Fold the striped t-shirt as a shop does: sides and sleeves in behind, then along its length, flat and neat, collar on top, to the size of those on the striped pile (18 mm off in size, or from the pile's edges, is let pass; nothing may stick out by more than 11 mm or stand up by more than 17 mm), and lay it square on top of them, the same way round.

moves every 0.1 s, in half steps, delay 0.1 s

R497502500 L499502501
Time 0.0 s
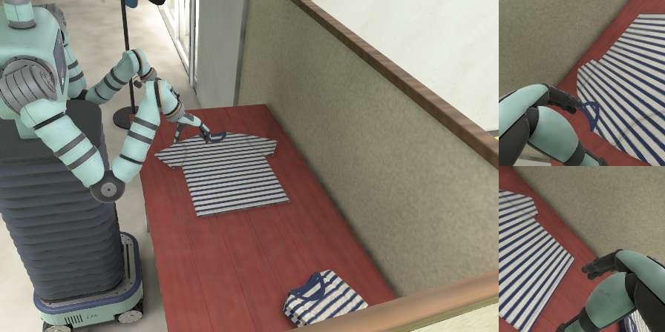C539 R475677493500600500596500528081t513490603i518589604m503590605e424683440 L440694570500600500404500472080t513510603i518411604m503411605e363699568

R500500497500502500500
R502498493500506500500
R508494485500512500500
R512490475500520500500
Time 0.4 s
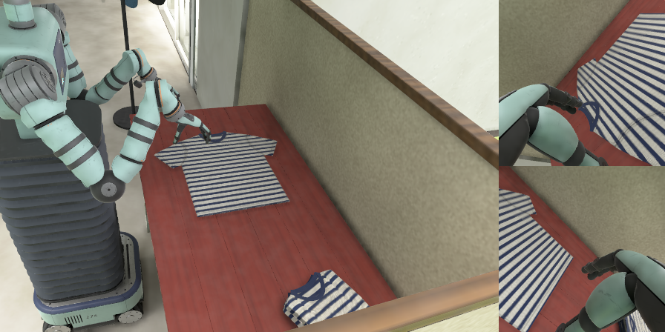C539 R475677492500600500597500525081t513490603i518589604m503590605e424683440 L440694570500600500404500472080t513510603i518411604m503411605e363699568

R515488467500526500500e510488488 L499502499
R518486461500530500500e517476471
R520484457499532499500e521464458
R520484457499532499500e524458453
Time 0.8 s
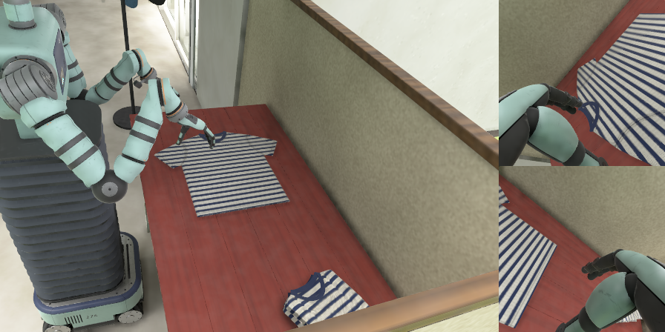C539 R479674484500600500600500504081t513490603i518589604m503590605e427680436 L440694570500600500404500472080t513510603i518411604m503411605e363698568

R520484457500532500500e523452451
R520484457500532500500e521446450
R520484460500532500500e521438450
R520484460500532500500e520432451
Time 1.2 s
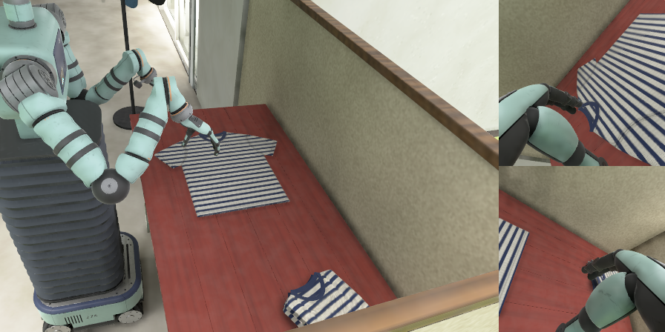C539 R484670474500600500598500479081t513490603i518589604m503590605e432669426 L440694570500600500404500472080t513510603i518411604m503411605e363698568

R520482457500532500500e517430454
R520482457500532500500e513428458
R520484457500532500500e510428464
R520482457500532500500e508430471
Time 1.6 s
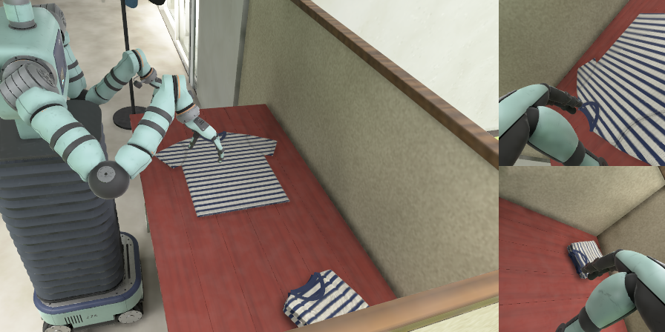C539 R489666464500600500590500456081t513490603i518589604m503590605e436654415 L440694570500600500404500472080t513510603i518411604m503411605e363699568

R517484462500530500500e506436478
R515488467500526500500e503440480
R512490475500520500500e502456487
R508494485500512500500e502472493
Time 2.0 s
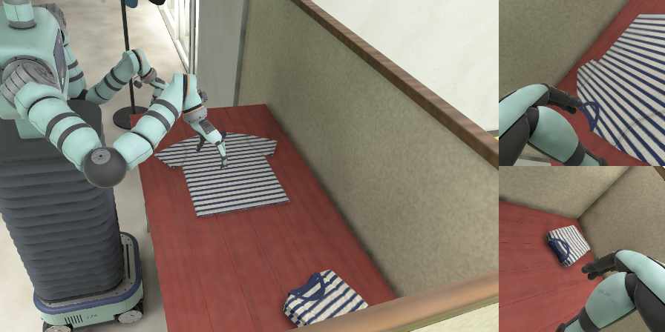C539 R493663456500600500578500437081t513490603i518589604m503590605e437639410 L440694570500600500404500472080t513510603i518411604m503411605e363698568

R503496492500506500500
hold
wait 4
R496502501
hold
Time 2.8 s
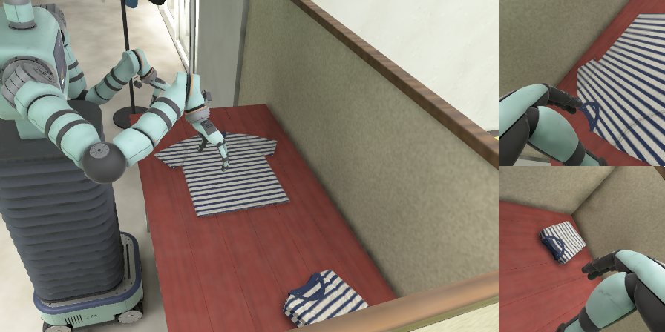C539 R494662454499600500575500434081t513490603i518589604m503590605e437635409 L440694570500600500404500472080t513510603i518411604m503411605e363699568

R497502503
hold
hold
B502500500
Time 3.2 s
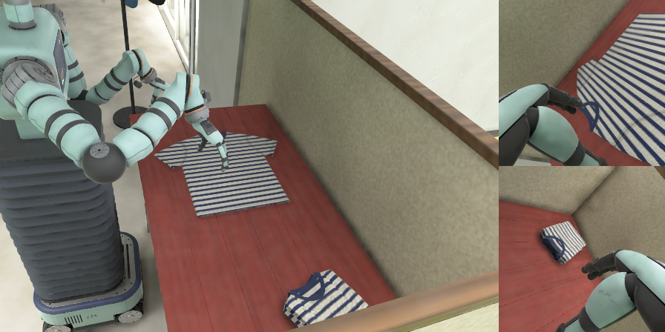C539 R494662455499600500575500434081t513490603i518589604m503590605e437635409 L440694570500600500404500472080t513510603i518411604m503411605e363699568

B511500500
B525500500
B535500500
B536500500
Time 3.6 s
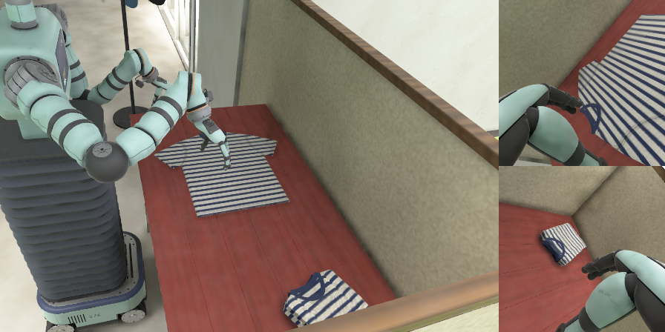C539 R497661455500600500575500434081t513490603i518589604m503590605e442635410 L444693571501600500404501472080t513510603i518411604m503411605e368699570

B526500500
B511500500
hold
hold
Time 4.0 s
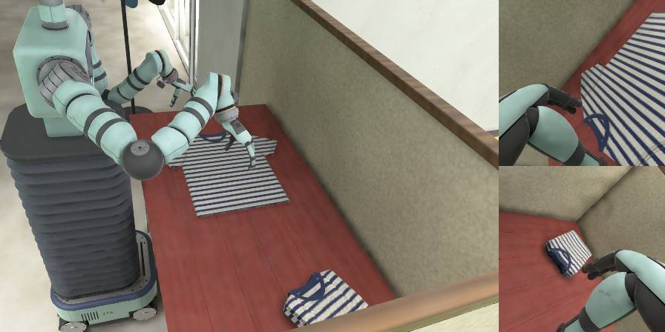C539 R512663460498600500575501434081t513490603i518589604m503590605e453635413 L459695575499600500404499472080t513510603i518411604m503411605e379699573

hold
hold
L510506505
hold
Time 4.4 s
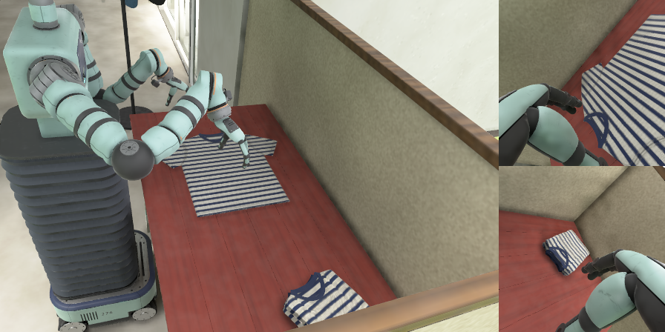C539 R509662459500600500575500434081t513490603i518589604m503590605e453635413 L455694574500600500404500472080t513510603i518411604m503411605e378699573

hold
hold
hold
R503504506500498500500t500503501i500497501m500497500 L504502504t500497501i500503501m500503500
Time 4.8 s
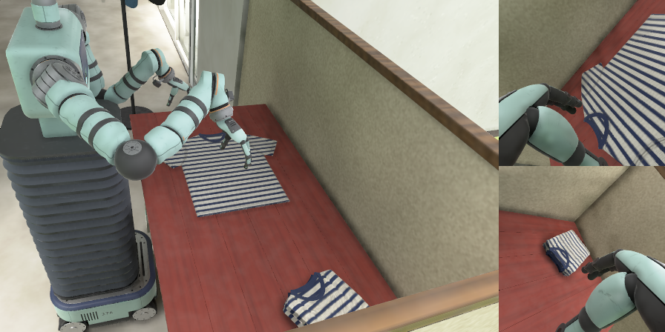C539 R509662459500600500575500434081t513490603i518589604m503590605e453635413 L456694574500600500404500472080t513510603i518411604m503411605e379699573

R507508510500494500500t500509501i500491501m500491500e504500504 L511502509t500492501i500509501m500509500e511498520
R514512517500490500500t500512501i500489501m500488500e507502507 L519500512t500488501i500511501m500512500e520496539
R519514526500484500500t500512500i500488500m500488500 L528498518t500488500i500512500m500512500e527492549
R524520535500478500500t500503500i500499500m500499500 L537500525t500496500i500501500m500501500e533486562
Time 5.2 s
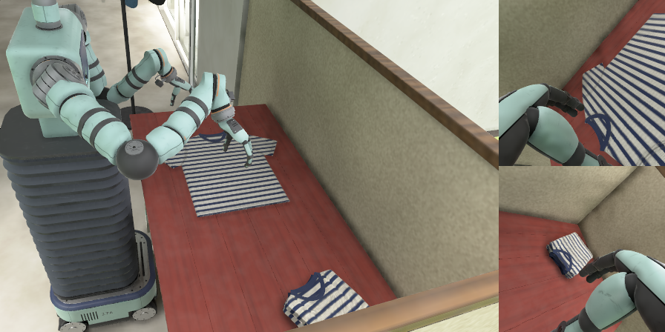C539 R511663461499600500578501437070t513498605i518580606m503581605e454635415 L458694576500600500404500472070t513503605i518420606m503419605e381698577

R530526541501476499500t501518500i500489500m500494500 L546500531t500482500i500511500m500506500e537478575
R533528544500474497500t500504500i500496500 L550498533t500496500i500504500e538472579
R531528545499472499500t500514499i500492500 L550496533t501486499i500508500e539466576
R531528545501474499500t499495500i500502500 L549498531t500505500i500498500e535468555
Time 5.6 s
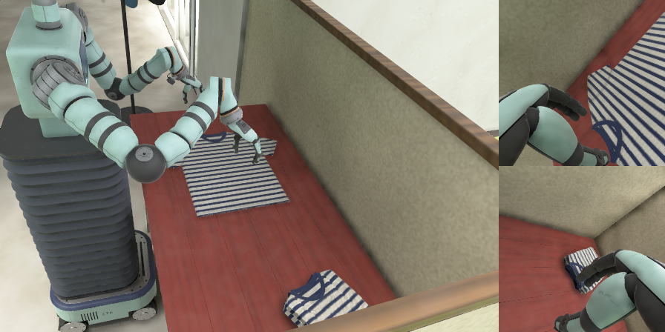C539 R518668470499600500588501452048t513511605i518570606m503574605e457644421 L469693582499600500404499471048t513489605i518430606m504426605e389694592

R533526544501474499500t500495500e509532536 L550498533e531472534
R531526542500472497500 L550496530t499507500e532474525
R531528542500472497500 L549496531
R533528544501472499500 L549498531
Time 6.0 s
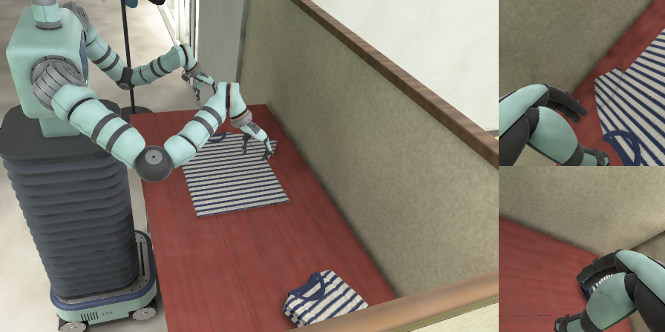C539 R526674480499600500596500472051t513508605i518572606m503572605e459651429 L480693589499600500404499471051t513492605i518428606m504428605e397687601

R531528545501472499500 L550498533
R533526544501474499500 L549496531
R533526544501474499500 L549496531
R533526544500472497500 L550498530
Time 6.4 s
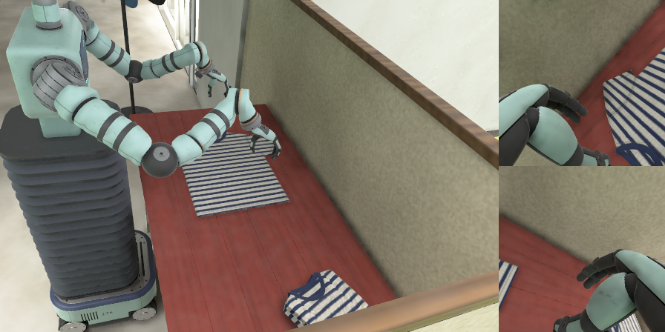C539 R534680489499600500600501492052t513507605i518572606m503572605e462653437 L492692596499600500404499472052t512493605i518428606m504428605e405680605

R533526544500472497500 L550498530
R531526542501474499500 L547498530
R530526541501474499500 L546498528
R526522536501478499500 L540498525
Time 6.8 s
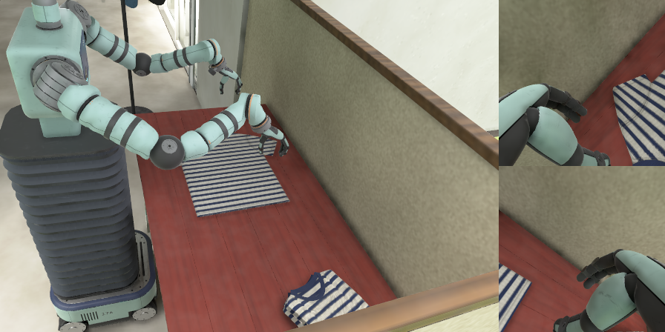C539 R541686499500600500599500513052t513507605i518572606m503572605e464653446 L504691603499600500404499472053t512493605i518428606m504428605e413672607

R522518529501482499500 L530498521
R513512520501488499500 L521500513
R505506511500494500500 L511500506
R501502504 L503500503
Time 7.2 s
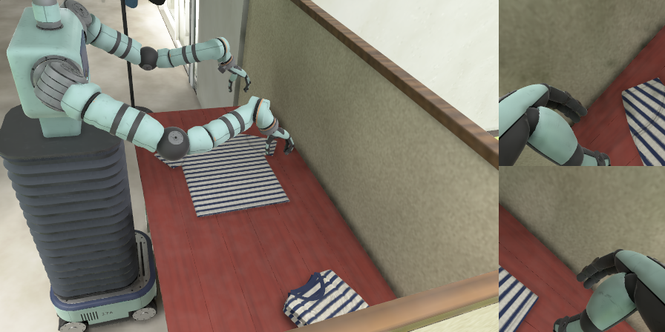C539 R547690506500600500596500527052t513507605i518572606m503572605e466652453 L511691608499600500404499472053t512493605i518428606m504428605e418666607

hold
R499502499501500499500
L499500499
hold
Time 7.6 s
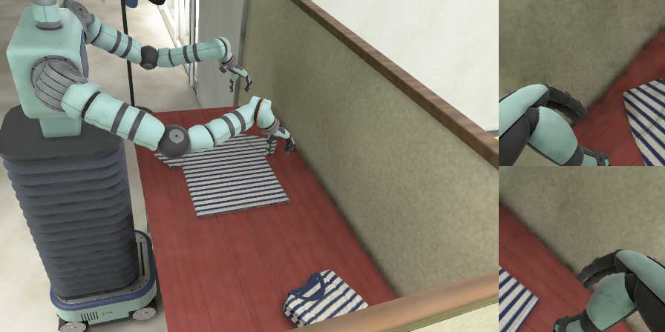C539 R547691506500600500596500528052t513507605i518572606m503572605e467652454 L512691609500600500404500472053t512493605i518428606m504428605e418665607

hold
hold
R496500498 L496502498
R497500497
hold
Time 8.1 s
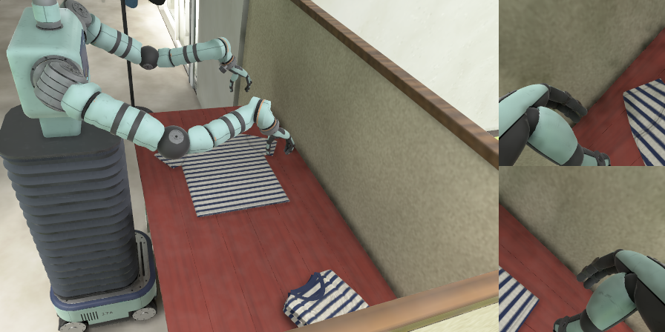C539 R547691506500600500596500528052t513507605i518572606m503572605e466652454 L512691608500600500404500472053t512493605i518428606m504428605e418665607

hold
R497500500
hold
R497504500 L497504500
R497512500e500512503 L497512500e500512500
R497522500e501528504 L497524500e500528497
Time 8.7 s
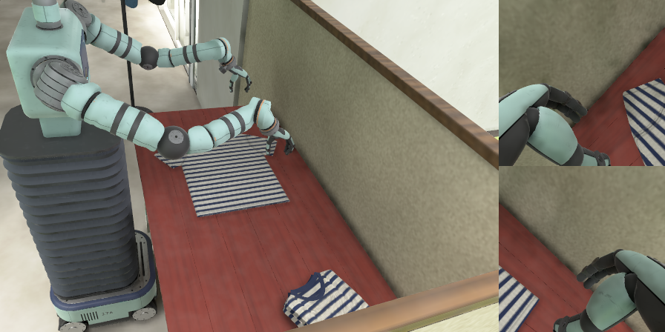C539 R547691506500600500596500528052t513507605i518572606m503572605e466652454 L512691608500600500404500472053t512493605i518428606m504428605e418666607

R500534500e503544503 L497534500e503542494
R500542500e503550503 L500542500e504550496
R497550500e501556501 L500550500e504554496
R497550500500500500500e501554501 L499550499e502552496
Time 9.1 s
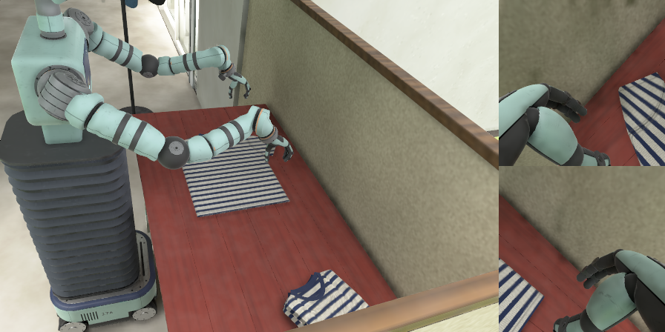C539 R547700506500600500596500528052t513507605i518572606m503572605e466661454 L512700609500600500404500472053t512493605i518428606m504428605e418674606

R497544500e504548502 L497544500e503548497
R497536500e506544500 L497536500500500500500e504546499
R497538500e506546500 L497538500e504546499
R500538500e506546500 L499538499e504546499
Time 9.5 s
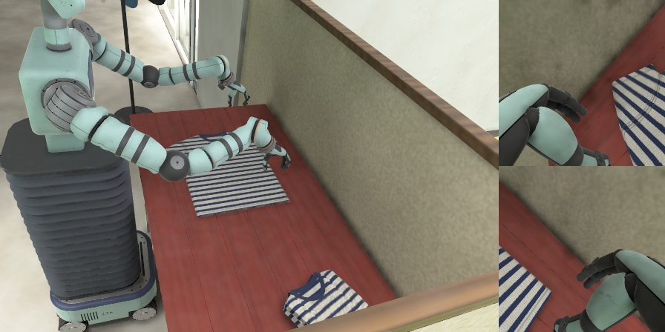C539 R547710506500600500596500528052t513507605i518572606m503572605e467672454 L512710608500600500404500472053t512493605i518428606m504428605e419685606

R500540500e507546499 L499540499e504548499
R497540500499500501500e506546497 L497540500e506548500
R497540500e506548497 L497540500e506548500
R499536499e507548496 L497538500e507548499
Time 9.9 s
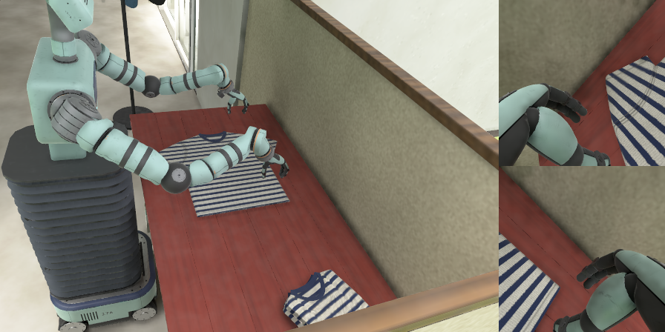C539 R547719506499600500596501528052t513507605i518572606m503572605e468683453 L512719608500600500404500472053t512493605i518428606m504428605e419696605

R499538499e506550495 L497540500e507550499
R499540499e507550496 L499540499e509550497
R497540500e507550496 L499540499e509550497
R497540500e507550496 L499540499e509552497
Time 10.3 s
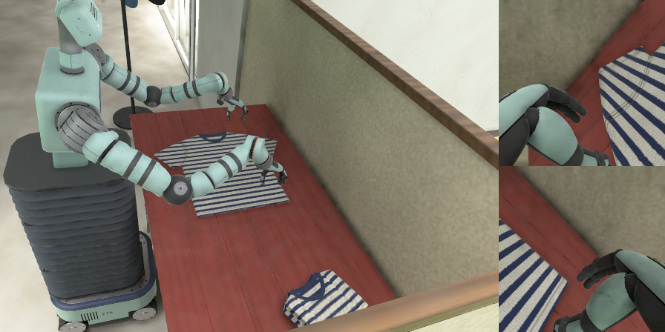C539 R547728506499600500596501528052t513507605i518572606m503572605e469694452 L512728608500600500404499472053t512493605i518428606m504428605e420708605

R497540500e507552496 L499540501e509552497
R499538501e507552496 L499538501e510552496
R499538499e509552495 L497536500e509554495
R499534499e509552495 L497534500e510554493
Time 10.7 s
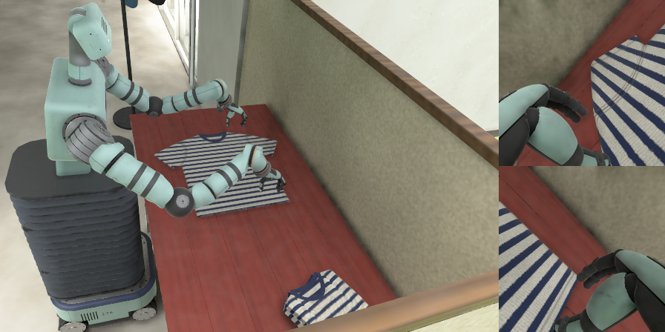C539 R547736506499600500596501528052t513507605i518572606m503572605e471706451 L512736608500600500404500472053t512493605i518428606m504428605e422720605

R497526500501500499500e511548495 L499526499e514552492
R497514500e510536496 L499514499e513538491
R497502500 L497504500e507518490
R497498500499500499500 L497498500
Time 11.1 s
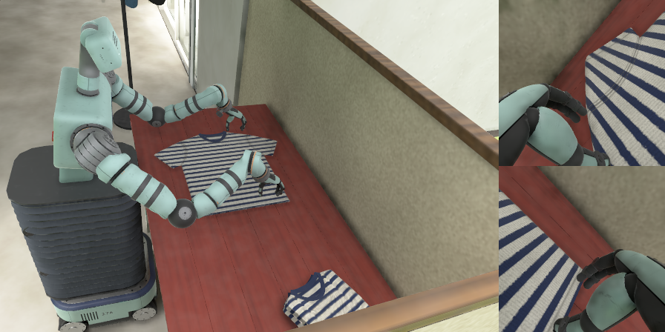C539 R547741506500600500596500528052t513507605i518572606m503572605e473716450 L512741609500600500404500472053t512493605i518428606m504428605e424731603

hold
hold
hold
hold
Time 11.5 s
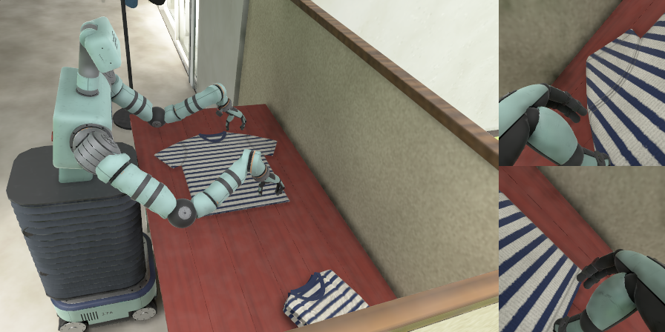C539 R547740506500600500596500528052t513507605i518572606m503572605e473716450 L512740608500600500404500472053t512493605i518428606m504428605e425731602

Le493492534
Le488478569
Le487464580
L497502500499500499500e489454579
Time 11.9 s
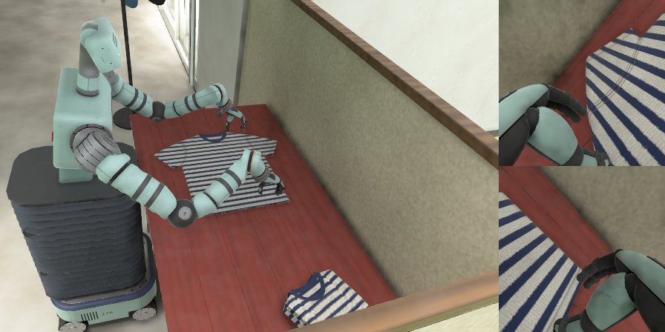C539 R547740506500600500596500528052t513507605i518572606m503572605e473716450 L512741608500600500404500472053t512493605i518428606m504428605e424729609

Le492446573
Le496440566
L499502501e500436558
Le500458535
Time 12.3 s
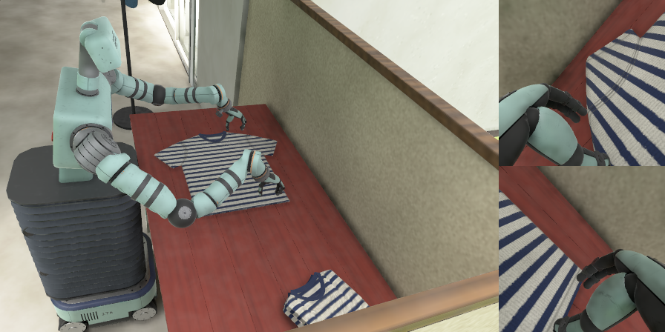C539 R547740506500600500596500528052t513507605i518572606m503572605e473716450 L512741608500600501404501472053t512493605i518428606m504428605e422718625

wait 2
R499500499
L497502500
R497504500 L497504500
R499508501 L497508500
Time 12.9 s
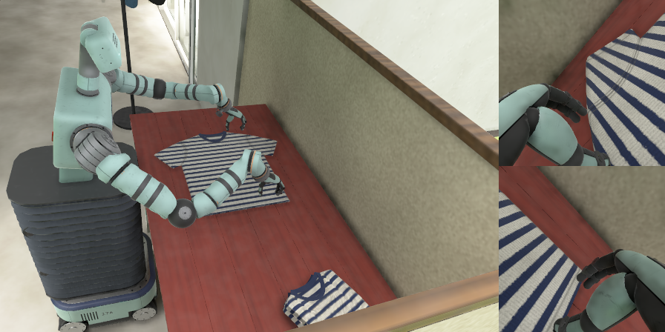C539 R547740506500600500596500528052t513507605i518572606m503572605e473716450 L512741608500600500404500472053t512493605i518428606m504428605e422713630

R500514500 L499514499
R500518500 L499518499
R499520501 L497520497
R499522501 L499520496501500501500
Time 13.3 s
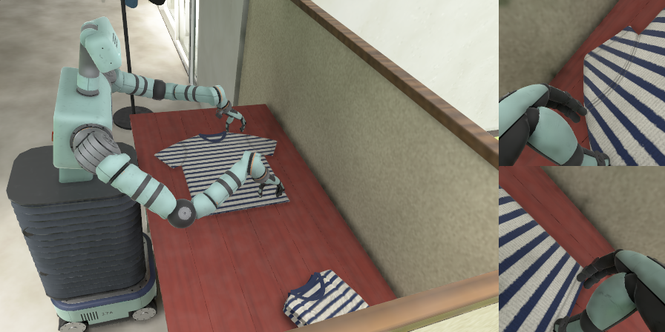C539 R547743506500600500596500528052t513507605i518572606m503572605e473717450 L512743608500600500404500472053t512493605i518428606m504428605e421714630

R500520500 L500520497
R500516500 L499516499
R499512501 L499512499
hold
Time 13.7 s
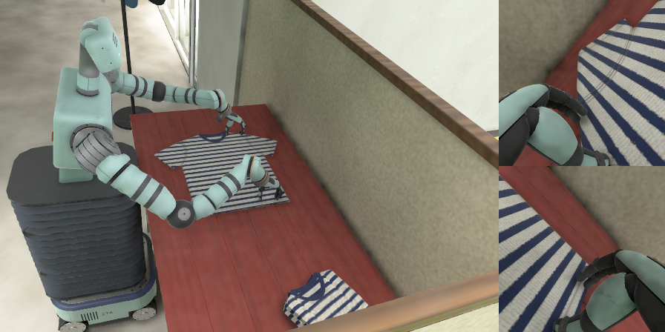C539 R548747506500600500596500528052t513507605i518572606m503572605e472718451 L512747608499600500404500472053t512493605i518428606m504428605e421715629

R499502499 L497502500
hold
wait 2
R497504500 L497504500
R497506500 L497508500
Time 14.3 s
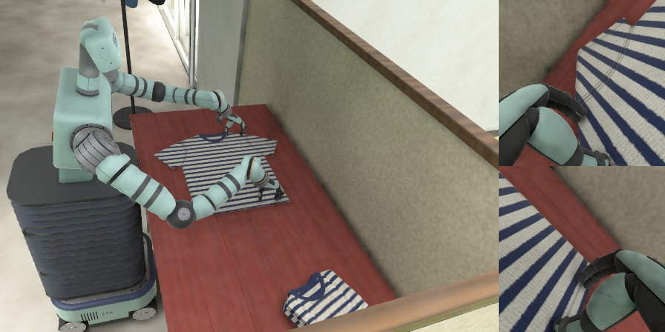C539 R548747506500600500596500528052t513507605i518572606m503572605e472718451 L512748608500600500404500472053t512493605i518428606m504428605e421715628

R499508499 L499508499
R499508499 L500508500
R499506501 L500508500
L497510500m500499500
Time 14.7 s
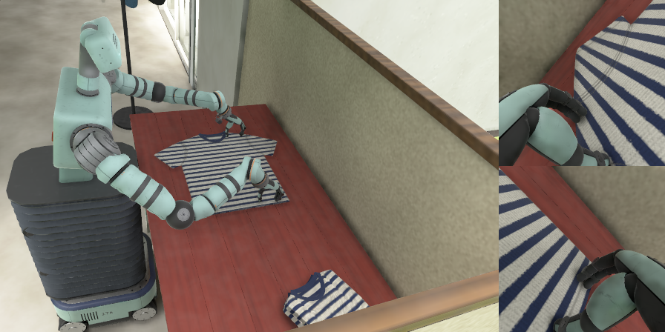C539 R548749506500600500596500528052t513507605i518572606m503572605e471719451 L512749608500600500404500472052t512494605i518428606m504428605e421716628

R497504500 Li500500499
Ri500500499
R500506500
R500506500501498501500
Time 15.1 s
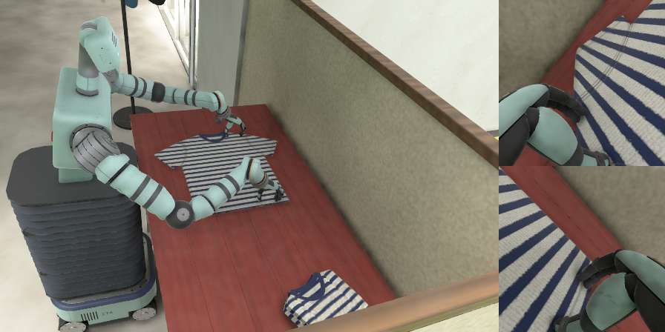C539 R547749506500600500596500528052t513507605i518572606m503572605e471719451 L512749608500600500404500472053t512493605i518428605m503428605e421716628

Rt500499499m500501500 Lt501500499
R500504500500500500500
Lt501500500
Rt499500500 Li500501501
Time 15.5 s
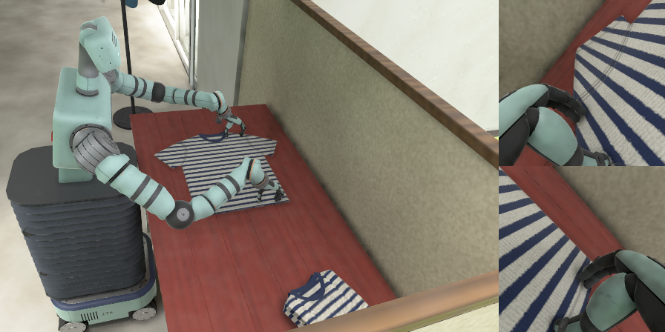C539 R548749506500600500596500529053t513506604i518572605m503572605e471719451 L512749608500600500404500472053t512494604i518428605m504428605e421716628

Ri500500501m500501501
Lm500499501
Rt500506500i500494500m500496500 Lt501495500i500505500m500504500
Ri500496500m500495500 L500508500499500501500t500494500i500504500m500505500
Rt500506500i500496500m500495500 Li500504500
R497506500t500505500i500495500m500495500 L497508500t500495500i500505500m500505500
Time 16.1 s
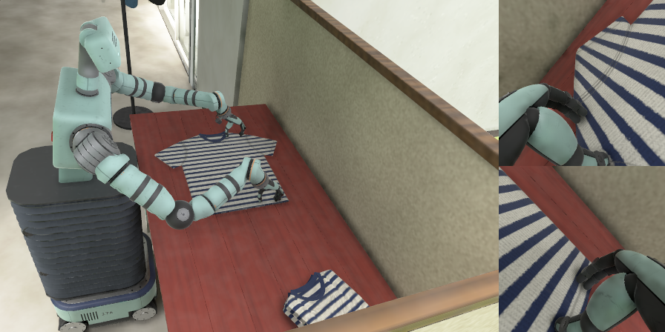C539 R548749506500600500596500529047t513510604i518569605m503569605e471719451 L512749608500600500404500472049t513492604i518430605m504430605e421716628

Rt500505500m500495500 Lt500495500m500505500
R499504499i500495500m500495500 Li500505500m500505500
Rt500504500i500495500m500496500 L499510501t500496500i500505500m500505500
Rt500504500i500495500m500496500 Lt500496500i500505500m500505500
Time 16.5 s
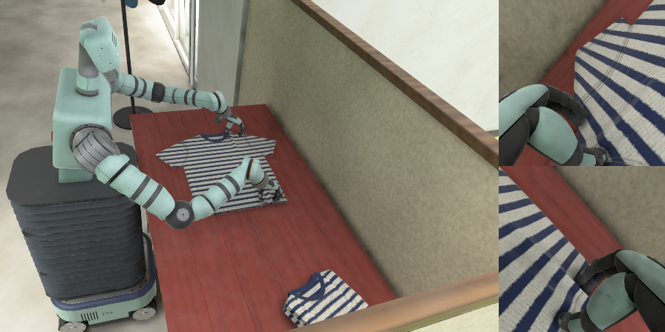C539 R548749506500600500596500529037t513514604i518565605m503563605e471719451 L512749608500600500404500472041t512488604i518433605m504436605e421716628

Ri500494500m500496500 Lt500496500i500505500m500505500
Rt500504500i500494500m500496500 Lt500496500i500505500m500505500
R500506500t500504500i500494500m500496500 Lt500496500i500505500m500505500
Rt500504500i500494499m500496500 Lt500495500i500505500m500505500
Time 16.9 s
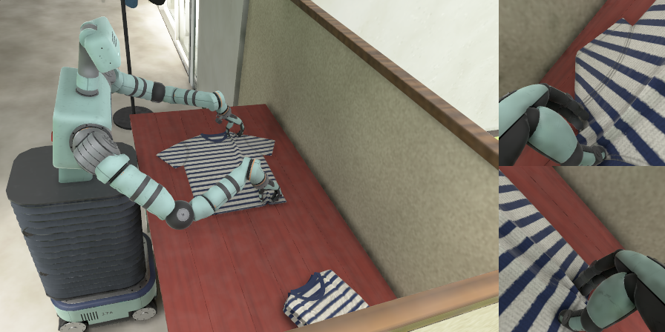C539 R548749506500600500596500529029t513517604i518559606m503559605e471719451 L512749608500600500404500472034t512486604i517437605m504441605e421716628

Rt500504500i500494499m500496500 L497508500i500506500m500505500
Rt500504500i500495500m500496500 Lt500495500i500506500m500505500
Rt500505500i500496500m500496500 L500510500t500495500i500506500m500505500
Rt500505500i500496500m500496500 Lt500495500i500506500m500505500
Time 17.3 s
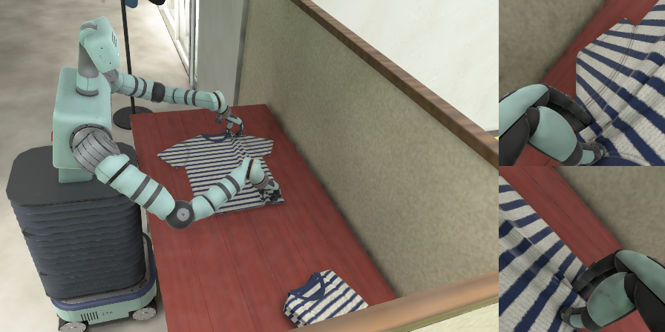C539 R548749506500600500596500529020t513520605i518553605m504554605e471719451 L512749608500600500404500472025t512482605i517443606m504447605e421716628

Rt500505500i500495500m500496501 L497510500t500494500i500506500m500505500
Rt500506500i500495500m500496501 Lt500494500i500506500m500505500
Rt500506500i500495500m500496500 L499510501t500494500i500506500m500505500
Rt500506500i500494500m500495500 Lt500493500i500506500m500505500
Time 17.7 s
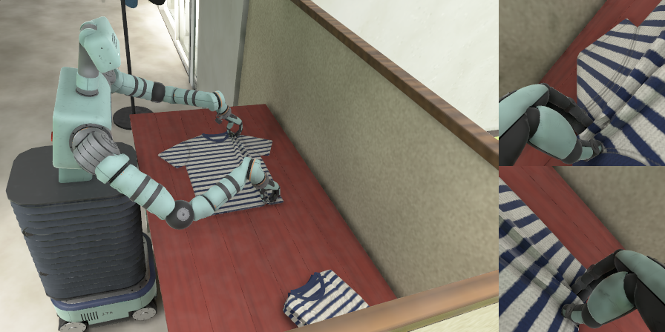C539 R548749506500600500596500529011t513524605i518548606m504549605e471719451 L512749608500600500404500472014t512478605i517449606m504452605e421716628

R499504501t499507499i500494499m500495500 Lt500493500i500507500m500506500
Rt499508499i500493498m500495500 Lt500492499i500507499m500506499
R500506500t500505499i500494498m500494500 L499510501t500497499i500507498m500506499
Rt500504499i500499500m500494500 Lt501490497m500503498
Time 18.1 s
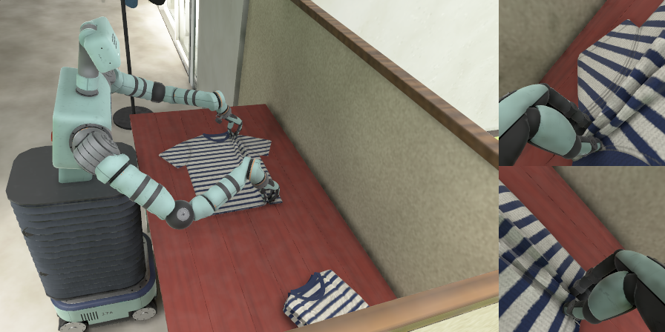C539 R547749506500600500596500529004t513527606i518544606m503544606e471719451 L512749608500600500404500472006t512475606i518456606m504457606e421716628

Rt501518494i498490496m500495497 L499508501t503473490i499514493m500508495
Rt503534485i497480490m501491494 Lt505459479i497523487m501512492
Rt506546472i496471482m501486490 L499508501t507455473i497527483m502515491
R499504499 L499510501i498527483m503514491
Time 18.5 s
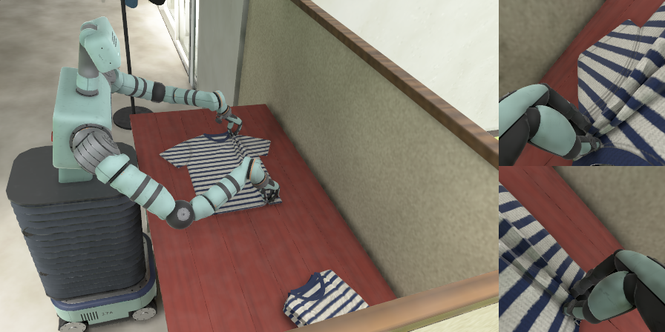C539 R548749506500600500596500529002t513527605i518542606m503542606e471719451 L512749608499600500404499472002t512473605i517459605m502459605e421716628

Rt507545472m501485490 Lm502515491
Lt507456472
R500506500m501484490 L500508500t507455472m502516490
Ri496471482 Li496528482
hold
L500510500
Rt507545471i496471481
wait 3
R499508499
hold
R500506500m502483490
L499508499
hold
L500510500
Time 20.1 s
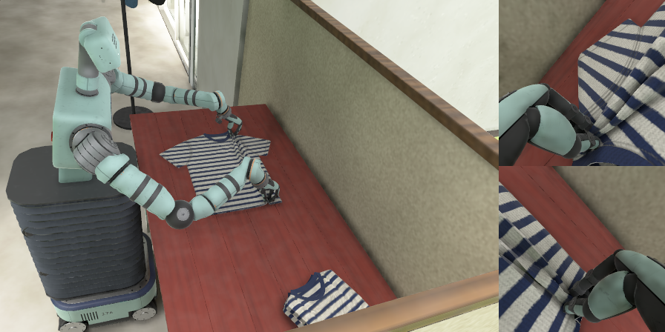C539 R547749507500600500596500529002t513528605i518542605m503543606e471719451 L512749608500600500404499472001t512473605i518459605m503459606e421716628

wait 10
R500502497 L499504501
R500496497 L499500501
R500488500 L499492499
R499480499 L499480499
